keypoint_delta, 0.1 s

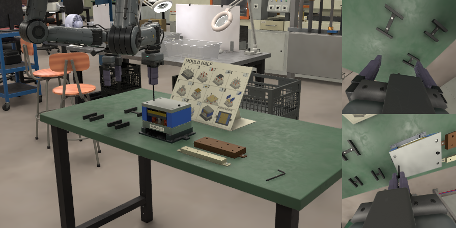R -83 406 1829, 0 100 0, 62 0 -79, 8. L -284 452 2072, 0 100 0, -37 0 -93, 94. Base. Camera 622, -1 29 96, 100 2 0

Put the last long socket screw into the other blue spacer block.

R501518501504500493494500506 L500500500
